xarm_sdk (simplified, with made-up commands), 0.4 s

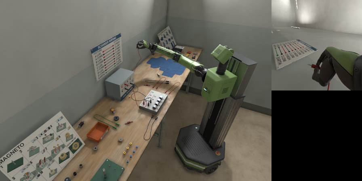R 472 -749 330, 94 -29 -18, 30 42 86, 1, tips 18 35 106, 19 56 108, 7 45 62, -10 44 55. Base. Camera 1072 859 1059, -27 -75 -61, -94 35 -1
arm.set_servo_cartesian([472.4, -749.0, 329.9, 102.1, 28.6, 78.5])
arm.set_gripper_position(5)
arm.move_thumb(18.4, 34.6, 105.7)
arm.move_index(18.6, 55.6, 107.5)
arm.move_middle(6.7, 44.9, 62.1)
arm.move_ring(-10.0, 43.5, 55.2)
base.move(0.0, 0.0, 0.0)

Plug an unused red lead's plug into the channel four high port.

arm.set_servo_cartesian([470.2, -742.0, 432.3, 98.3, 29.1, 71.2])
arm.set_gripper_position(2)
arm.move_thumb(19.1, 41.6, 101.7)
arm.move_index(20.5, 48.1, 103.1)
arm.move_middle(6.7, 45.0, 62.0)
arm.move_ring(-9.9, 43.1, 55.6)
